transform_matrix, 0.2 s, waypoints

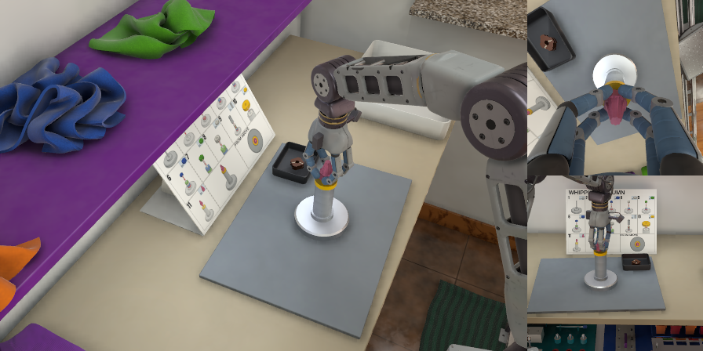R 690 -404 1017, -1 1 -100, -82 57 1, 7, tips 19 -10 145, 18 12 146, -18 11 145, -18 -12 145. Base. Camera 669 422 1821, 14 -69 -71, -98 -19 -1
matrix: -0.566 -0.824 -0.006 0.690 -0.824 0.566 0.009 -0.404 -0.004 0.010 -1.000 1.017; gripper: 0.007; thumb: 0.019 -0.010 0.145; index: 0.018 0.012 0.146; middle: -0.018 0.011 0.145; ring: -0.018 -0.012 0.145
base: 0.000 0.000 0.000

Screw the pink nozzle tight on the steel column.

matrix: -0.552 -0.834 -0.006 0.691 -0.834 0.551 0.009 -0.404 -0.004 0.010 -1.000 1.018; gripper: 0.000; thumb: 0.019 -0.009 0.144; index: 0.018 0.008 0.145; middle: -0.018 0.008 0.144; ring: -0.018 -0.008 0.144
